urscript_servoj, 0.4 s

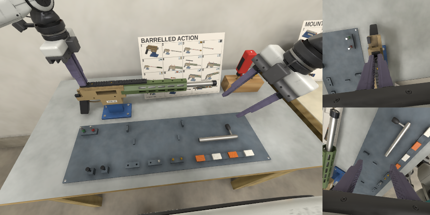R joints 102 79 -91 122 106 -77 -69, 399 -265 1023, 16 34 -92, -90 -32 -28, 66. L joints 97 33 -91 66 94 -95 -57, 580 250 1006, 0 0 -100, 100 1 0, 8. Torso joints 381. Base. Head -6 51. Camera 145 -8 1345, 63 -6 -78, -10 -99 0
servoj([1.7728, 1.3792, -1.5943, 2.1226, 1.8424, -1.3374, -1.2091]) # right
rq_move(123) # right
servoj([1.6939, 0.5838, -1.5954, 1.1560, 1.6439, -1.6507, -0.9918]) # left
rq_move(239) # left
set_torso([0.381])
set_base([0.000, 0.000, 0.0000])
set_head([-0.1032, 0.8880])

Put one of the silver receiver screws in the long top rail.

servoj([1.6918, 0.5852, -1.5963, 1.1586, 1.6439, -1.6484, -0.9906]) # left
rq_move(202) # left
